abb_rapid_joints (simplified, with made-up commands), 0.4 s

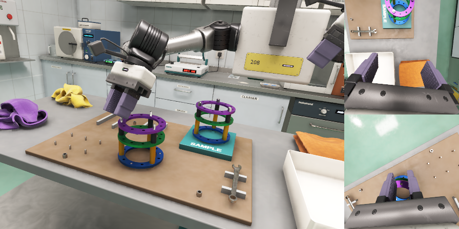R joints 69 46 -63 88 -131 83 54, 666 -343 154, 49 -16 -86, -31 -95 0, 26. L joints 76 31 -52 115 -80 97 -18, 435 64 295, -7 -45 -89, -98 19 -1, 94. Torso joints 338. Camera 1055 -87 317, -89 -29 -34, -34 94 8
T_ROB_R: MoveAbsJ [68.9,46.0,-62.7,88.0,-130.5,82.7,54.4], v10, fine, tool0;
T_ROB_R: g_MoveTo 26.3;
T_ROB_L: MoveAbsJ [75.8,30.8,-51.8,114.6,-80.3,97.3,-17.9], v10, fine, tool0;
T_ROB_L: g_MoveTo 94.0;
Set_torso [337.9];

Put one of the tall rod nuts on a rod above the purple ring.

T_ROB_R: MoveAbsJ [65.3,51.4,-63.0,77.4,-125.5,63.1,34.3], v300, fine, tool0;
